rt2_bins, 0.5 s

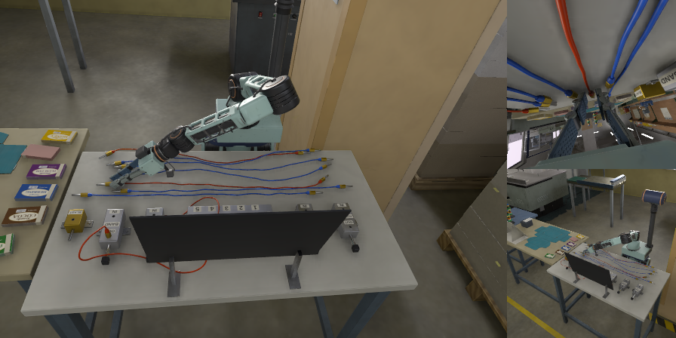R 342 -456 953, 8 -82 -57, 99 10 -1, 22. Base. Camera 1202 -153 1809, -72 14 -68, 11 99 9

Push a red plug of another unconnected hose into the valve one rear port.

0 128 128 127 128 128 128 255 128 128 128
